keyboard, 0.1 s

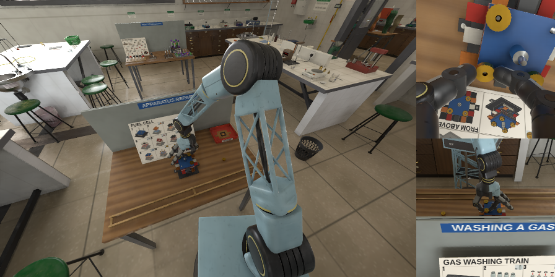R -131 751 571, 0 100 0, -87 0 -49, 20, tips 0 -24 175, 30 123 159, 0 20 177, -30 123 158. Camera 1644, 0 73 69, 100 0 0

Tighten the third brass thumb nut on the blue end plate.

> e11 x17 thumb 0 6 -3 index 0 -3 2 middle 0 -8 -5 ring 0 -2 1
